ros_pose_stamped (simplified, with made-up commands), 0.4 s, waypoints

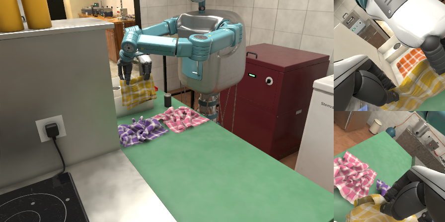R 476 98 206, 0 0 -100, 8 100 0, 0, tips 12 35 124, 19 50 125, 5 50 126. L 582 98 208, 0 1 -100, -9 100 1, 0, tips 13 -36 125, 18 -51 126, 3 -51 125. Base. Camera 1002 1186 601, -45 -78 -44, -86 52 -3
right_pose: {position: {x: 0.4760, y: 0.0983, z: 0.2064}, orientation: {x: -0.039, y: -0.999, z: 0.001, w: 0.001}}
right_gripper: {position: 0.0001}
right_thumb: {thumb_x: 0.0123, thumb_y: 0.0352, thumb_z: 0.1240}
right_index: {index_x: 0.0186, index_y: 0.0501, index_z: 0.1252}
right_middle: {middle_x: 0.0046, middle_y: 0.0504, middle_z: 0.1258}
left_pose: {position: {x: 0.5820, y: 0.0984, z: 0.2077}, orientation: {x: 0.044, y: -0.999, z: -0.003, w: 0.002}}
left_gripper: {position: 0.0000}
left_thumb: {thumb_x: 0.0133, thumb_y: -0.0361, thumb_z: 0.1253}
left_index: {index_x: 0.0181, index_y: -0.0507, index_z: 0.1256}
left_middle: {middle_x: 0.0033, middle_y: -0.0505, middle_z: 0.1254}
base: {forward: 0.0000, left: 0.0000, turn_left: 0.000}

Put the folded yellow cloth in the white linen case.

right_pose: {position: {x: 0.4757, y: 0.0991, z: 0.2066}, orientation: {x: -0.039, y: -0.999, z: 0.002, w: 0.001}}
right_gripper: {position: 0.0000}
right_thumb: {thumb_x: 0.0174, thumb_y: 0.0560, thumb_z: 0.1162}
right_index: {index_x: 0.0194, index_y: 0.0372, index_z: 0.1196}
right_middle: {middle_x: 0.0050, middle_y: 0.0433, middle_z: 0.1221}
left_pose: {position: {x: 0.5820, y: 0.0995, z: 0.2076}, orientation: {x: 0.044, y: -0.999, z: -0.002, w: 0.002}}
left_thumb: {thumb_x: 0.0171, thumb_y: -0.0600, thumb_z: 0.1165}
left_index: {index_x: 0.0196, index_y: -0.0344, index_z: 0.1186}
left_middle: {middle_x: 0.0048, middle_y: -0.0438, middle_z: 0.1218}
base: {forward: 0.0000, left: -0.0240, turn_left: 0.000}
